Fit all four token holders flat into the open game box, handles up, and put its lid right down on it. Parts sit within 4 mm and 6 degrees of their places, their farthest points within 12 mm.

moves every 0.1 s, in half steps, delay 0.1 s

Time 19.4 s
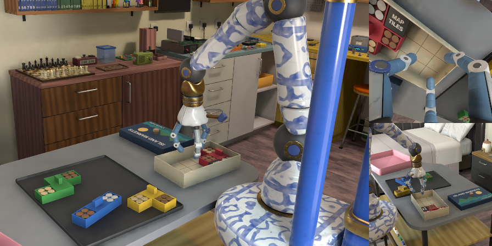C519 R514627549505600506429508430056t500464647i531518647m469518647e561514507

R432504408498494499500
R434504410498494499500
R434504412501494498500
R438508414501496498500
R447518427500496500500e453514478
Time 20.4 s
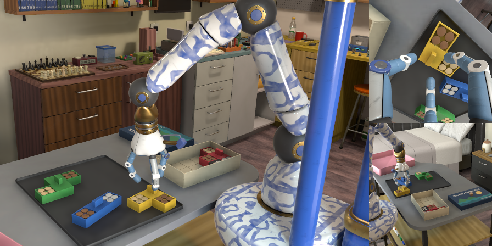C519 R487633513508599509435513425056t500464647i531518647m469518647e543519499

hold
hold
R498518499500498500500t500506500i494497500m505497500
R499534497t500511500i489494500m510494500
R500530500t500512500i489494500m511494500
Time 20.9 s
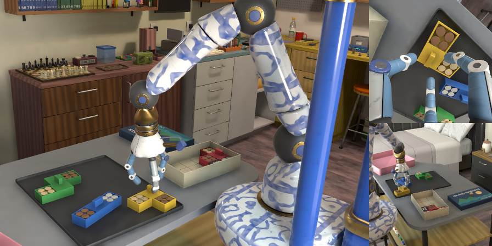C519 R486635513508599509435512425056t500464647i531518647m469518647e542519499

R502516501t500512500i488494500m511494500
R502506501t500512500i488493500m511493500
Rt500510500i492495500
Rt500505498i493496497m507496497
Rt500509494i488493492m512493492
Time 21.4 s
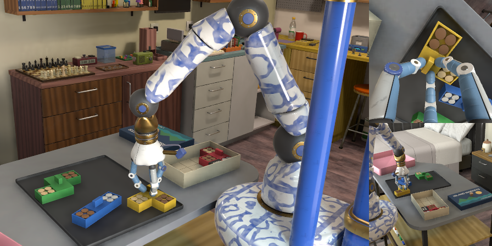C519 R487640513508599509436512424018t500483647i514508647m485509647e539521499

Rt500514491i482489487m518489487
Rm517490489
Rt500514494i485490490m515490491
R500496500m513490492
R500486500i486489491
